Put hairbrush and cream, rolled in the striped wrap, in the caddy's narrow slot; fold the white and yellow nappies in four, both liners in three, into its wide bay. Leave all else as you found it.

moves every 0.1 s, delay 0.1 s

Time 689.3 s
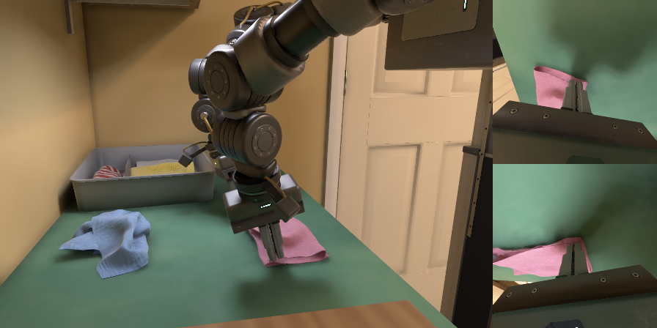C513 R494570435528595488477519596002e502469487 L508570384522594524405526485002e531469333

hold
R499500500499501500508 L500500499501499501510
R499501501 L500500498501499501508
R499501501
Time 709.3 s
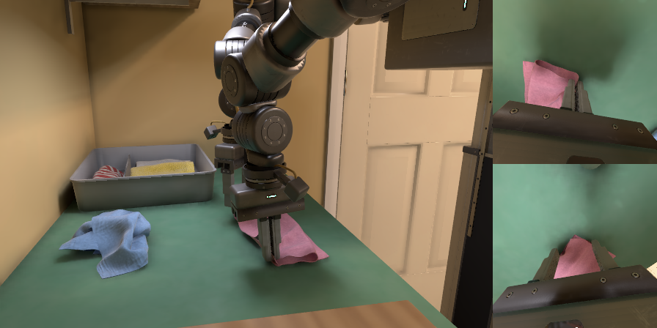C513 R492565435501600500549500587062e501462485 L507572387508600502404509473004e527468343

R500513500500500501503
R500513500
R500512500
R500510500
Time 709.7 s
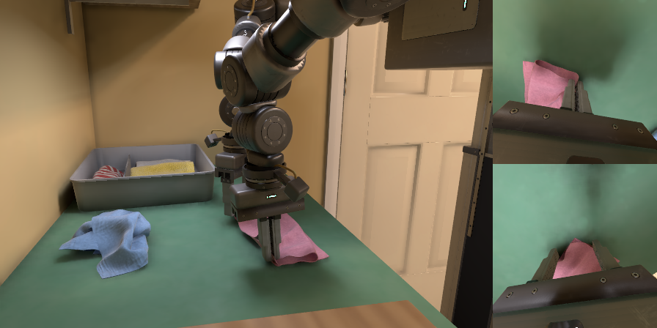C513 R492570435500600500549500587065e502466484 L507572387508600502404509473004e527468343

R500508500
hold
hold
hold
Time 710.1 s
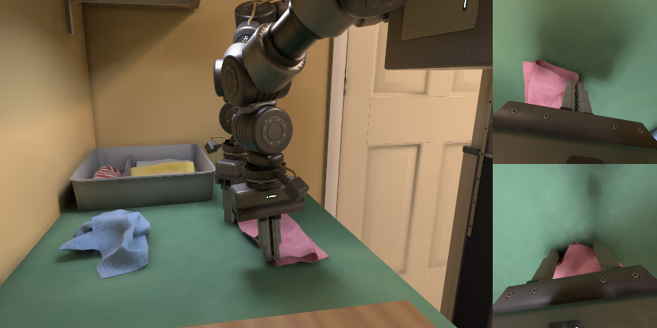C513 R492573435500600500549500587065e502468484 L507572387508600502404509473004e527468343

hold
R500501500
R500502500
hold
R500502500
R500503500500500500492
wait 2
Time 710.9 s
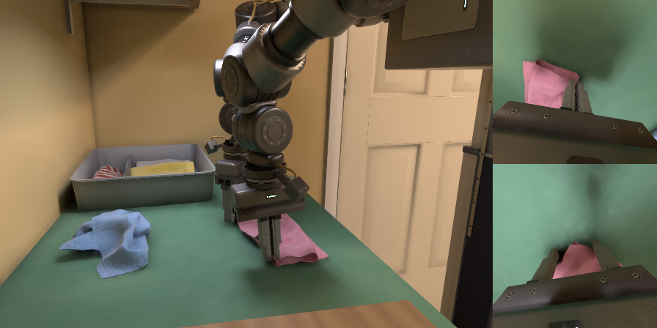C513 R492573435500600500549500587062e502468483 L507572387508600502404509473004e527468343

hold
R499502499499501500493
hold
hold
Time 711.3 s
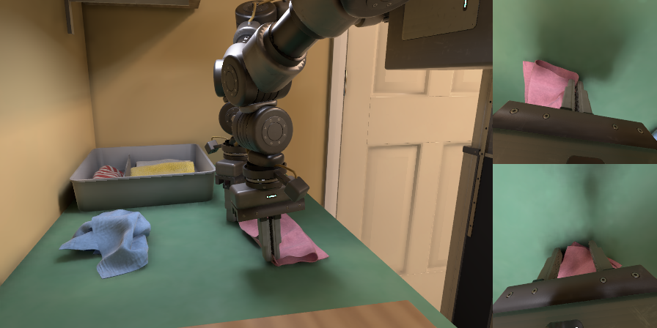C513 R492573435500600501549499587051e502468483 L507572387508600502404508473004e527468343

R500503498499500501500
R500503499499500501492
hold
R499502499
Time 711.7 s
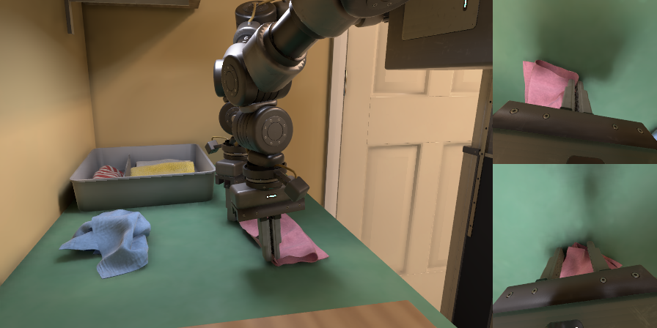C513 R492573435500600500549499587044e502468484 L507572387508600502404508473004e527468343

hold
R499503499499500500493
hold
R499503499500500501497
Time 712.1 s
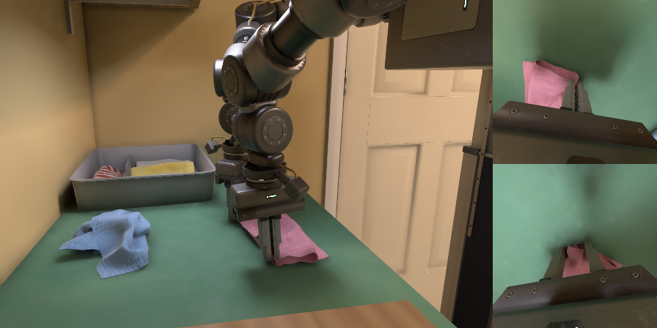C513 R492573435501600500549500587037e502468484 L507572387508600502404508473004e527468343

R499502499500500501500
R499502499500500501495
R499503499
R499503499499500500497
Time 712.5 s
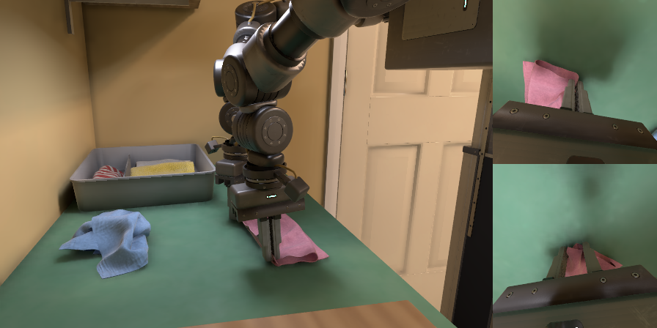C513 R492573435500600501549499587030e502468483 L507572387508600502404509473004e527468343

hold
R499503499499500500494
hold
hold
